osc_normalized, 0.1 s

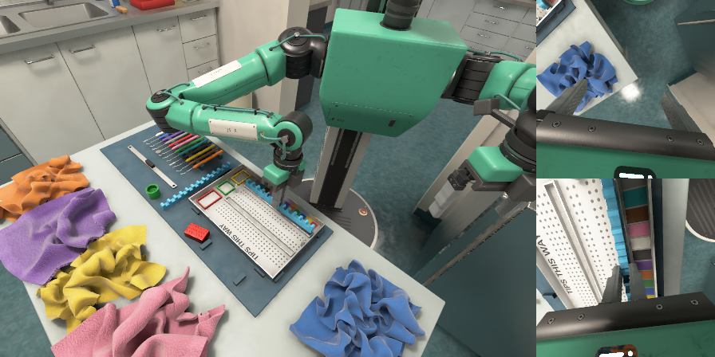R 444 -209 44, 17 -4 -98, -84 51 -17, 11. L 540 128 251, 0 0 -100, -25 97 1, 110. Base. Camera 883 -165 598, -67 -12 -73, -22 97 5

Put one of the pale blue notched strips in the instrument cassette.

[-0.008, 0.002, -0.008, -0.001, 0.016, -0.001, 1.00, 0.000, 0.000, 0.000, 0.000, 0.000, 0.000, -1.00, 0.000, 0.000, 0.000]
